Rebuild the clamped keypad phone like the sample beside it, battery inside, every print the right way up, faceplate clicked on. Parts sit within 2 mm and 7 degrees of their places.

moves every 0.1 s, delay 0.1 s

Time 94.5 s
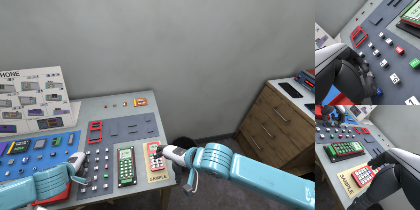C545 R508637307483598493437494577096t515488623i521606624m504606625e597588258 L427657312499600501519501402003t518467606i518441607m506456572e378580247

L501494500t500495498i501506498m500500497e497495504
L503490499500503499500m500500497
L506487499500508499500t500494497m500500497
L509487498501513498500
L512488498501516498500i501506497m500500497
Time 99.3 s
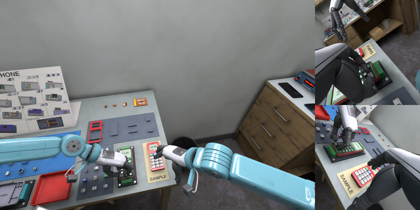C545 R508637307483598493437494577096t515488623i521606624m504606625e597588258 L466652306516597483403512479006t518469606i519440608m506455563e382571281

L500497500m500501507
L498493502m500500506
L492489508501500501500m500500502
L485487514503500503500m500500502
L479490520504501504500m500500502
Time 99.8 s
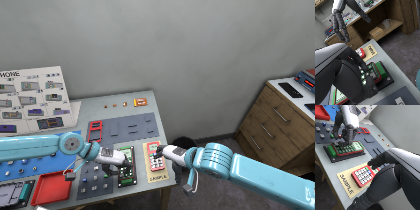C545 R508637307483598493437494577096t515488623i521606624m504606625e597588258 L464649308515598484403512479006t518469606i518438608m506456572e381569281

L474495525505500504500
L472500527505500504500
L473504526505500505500
L476507523505500505500
L479508520506500505500
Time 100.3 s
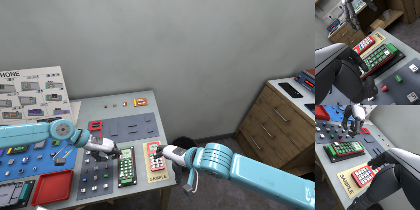C545 R508637307483598493437494577096t515488623i521606624m504606625e597588258 L451647320508599492402506480006t518469606i518438608m507457574e379564280

L486508513505500504500
L494506506504500503500
L498504501
L500501500501500501500
hold
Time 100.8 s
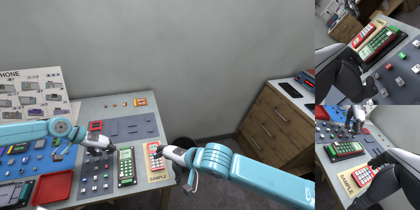C545 R508637307483598493437494577096t515488623i521606624m504606625e597588258 L445651327502600500402501480006t518469606i518438608m507457574e379565280

hold
hold
L501503500
L502506499
L502508499
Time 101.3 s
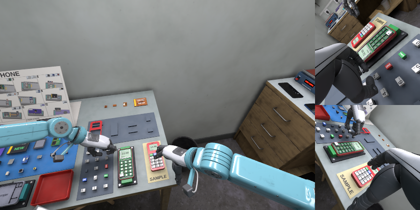C545 R508637307483598493437494577096t515488623i521606624m504606625e597588258 L445652327501600500402501480006t518469606i518438608m507457574e380566281

L502508499
L501508499
L501508499500501500500e503502504
L501507500e503502504
L500505501
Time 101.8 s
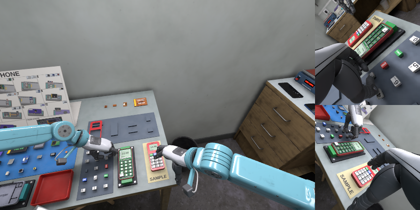C545 R508637307483598493437494577096t515488623i521606624m504606625e597588258 L446656326501600500402501481006t518469606i518438608m507457574e381567281

L500503500
hold
hold
Lt500497500i501503500
Lt500495500i501505500
Li501506500
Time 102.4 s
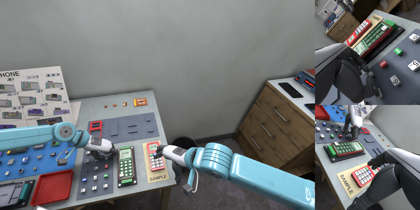C545 R508637307483598493437494577096t515488623i521606624m504606625e597588258 L446657326501600500402501481004t518467606i518439608m507457574e381568282

Li500506500
Li501505500
Lt500501499i500502498
Lt500498498i500503497m500500498
Lt501496496i501504496m500500497
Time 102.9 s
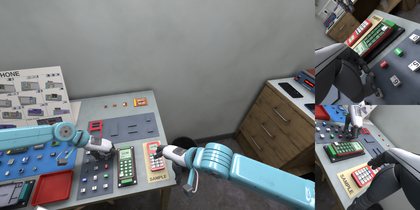C545 R508637307483598493437494577096t515488623i521606624m504606625e597588258 L446657326501600500402501481001t518466607i519444608m507457574e381568282

Lt501495497m500500497
L500496500t501494497i501506497m500500497
L501492499500499500500m500500497
L501490499500494501500i501506498m500500497
L502490497500489502500t500494497m500500497
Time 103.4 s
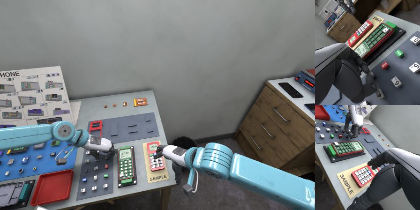C545 R508637307483598493437494577096t515488623i521606624m504606625e597588258 L446655326501600500402501480000t518466606i519444608m507456569e381567282

L504489496501485502500
L506489495501482502500m500500497
L507491494500481502500
L508492493499480502500
L508493493500480503500m500499498
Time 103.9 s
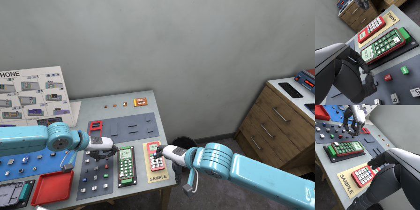C545 R508637307483598493437494577096t515488623i521606624m504606625e597588258 L449649323497600500412497452000t518465606i519444609m507456565e378562280

L508494493500480503500
L508495494500480502500
L509496493500480502500
L509497493500480502500
L509497493499481502500
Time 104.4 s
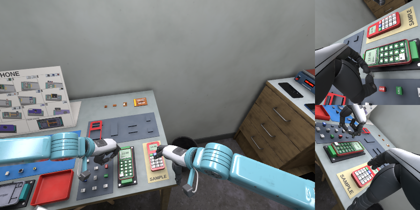C545 R508637307483598493437494577096t515488623i521606624m504606625e597588258 L453646319493600498435493424001t518465606i519444609m507455563e378567276

L509498492499481502500
L509499491499481502500
L509499491498481502500
L509500492498481502500
L509501492498481502500
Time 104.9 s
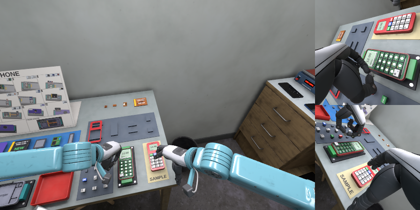C545 R508637307483598493437494577096t515488623i521606624m504606625e597588258 L457646315491599492465490407001t518465606i519444609m507455563e383578276

L509502492498481502500
L509502492498481502500
L509503492498481502500
L508505492498481502500
L507506493498481502500
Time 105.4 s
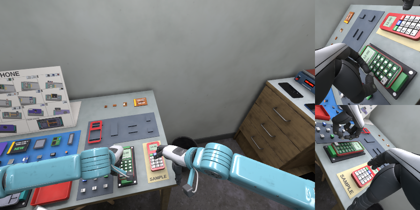C545 R508637307483598493437494577096t515488623i521606624m504606625e597588258 L462647311492599486500486401001t518465606i519444609m507455563e393591274

L505507496498483501500e518515499
L503506498498486501500
L501504499499492501500
L500502499500497500500
hold
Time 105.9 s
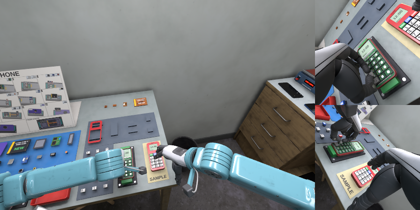C545 R508637307483598493437494577096t515488623i521606624m504606625e597588258 L464650308494598481524483404001t518465606i519444609m507455563e402599273

hold
hold
L500502501501498500500
L500505501502495500500
L500505500502496500500
L501504500
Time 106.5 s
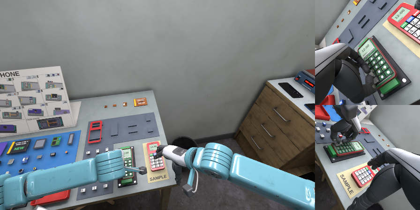C545 R508637307483598493437494577096t515488623i521606624m504606625e597588258 L464651309495598483528485405001t518465606i519444609m507455563e403600272

hold
L501501501
hold
Lt501494498i500506496
hold
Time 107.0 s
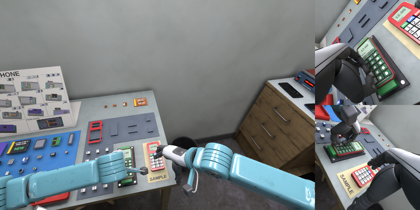C545 R508637307483598493437494577096t515488623i521606624m504606625e597588258 L464652309495598483528485405001t518466606i519444609m507455563e403600272

hold
Lt501495498i501505498
Lt500498499i500502500
Lt500500499i500499500
Lt500501500i500498500
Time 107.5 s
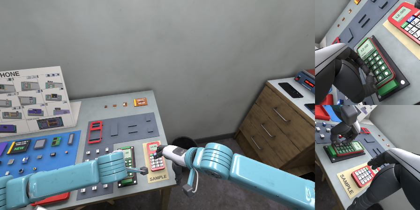C545 R508637307483598493437494577096t515488623i521606624m504606625e597588258 L464652309495598483528485405001t518466607i519445608m507455563e403600272

Lt500502500i500497500
Lt500503500i499495500m500501502
Lt500501500m500501506
Lt500499500m500502507
Lm500500506
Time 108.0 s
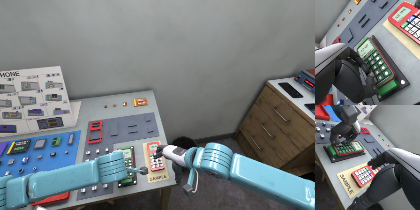C545 R508637307483598493437494577096t515488623i521606624m504606625e597588258 L464652309495598483528485405005t518468607i518439608m507457567e403600272

L499498500m500500505
L498494499m500499503
L492490493502501499500m500500502
L485487486504502499500m500500502
L479491481505503499500
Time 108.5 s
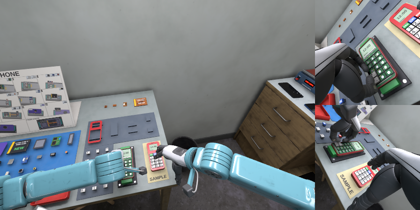C545 R508637307483598493437494577096t515488623i521606624m504606625e597588258 L463649308496599484527486405004t518467607i518439608m507457573e401599272

L478497479506504498500
L477504479507504498500
L479507480507504498500
L485508486506504498500
L492507493505503498500
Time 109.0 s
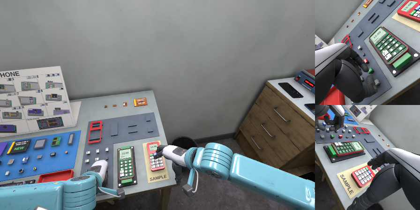C545 R508637307483598493437494577096t515488623i521606624m504606625e597588258 L452648298498600496521496402004t518467607i518439608m507457574e386589263

L497505497
hold
L500501500500500500500
L500500500
hold
L500501501t500502500i500499500e500500504
